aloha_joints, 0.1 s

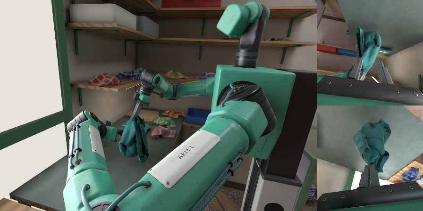R joints 70 31 -64 122 64 -101 41, 519 -71 1081, 32 14 -94, -61 79 -9, 3. L joints 58 58 -64 112 115 -54 -52, 526 137 1048, 0 -82 -57, 100 0 -1, 38. Torso joints 697. Base. Camera 178 726 1387, 25 -93 -28, -96 -28 5
[1.016, 1.007, -1.118, 1.958, 2.004, -0.944, -0.905, 0.34, 1.214, 0.548, -1.113, 2.137, 1.121, -1.767, 0.724, 0.02, 0.697, 0.000, 0.000, 0.000]

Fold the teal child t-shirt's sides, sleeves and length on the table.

[1.013, 0.984, -1.116, 1.957, 2.009, -0.923, -0.897, 0.31, 1.256, 0.548, -1.164, 2.142, 1.118, -1.768, 0.874, 0.00, 0.697, 0.000, 0.000, 0.000]
